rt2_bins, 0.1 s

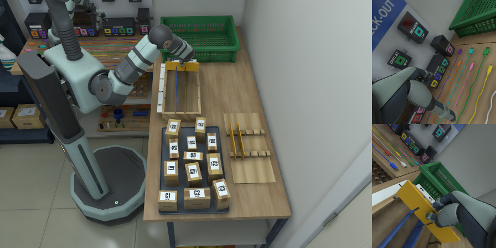R 547 -119 118, 1 14 -99, 68 73 11, 0, tips 13 35 104, 19 45 105, 5 45 105, -8 32 49. L 398 390 200, 1 0 -100, -88 -47 -1, 81, tips 13 10 103, 18 -89 104, 3 -89 105, -11 -90 102. Base. Camera -297 -1030 1098, 45 46 -77, 72 -69 0

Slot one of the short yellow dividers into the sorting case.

0 128 128 125 129 129 129 255 128 128 128 128 128 128 128 128 128 128 128 128 128 128 128 128 128 128 0 128 128 128 128 128 128 128 128 128 128 128 128 128 128 128
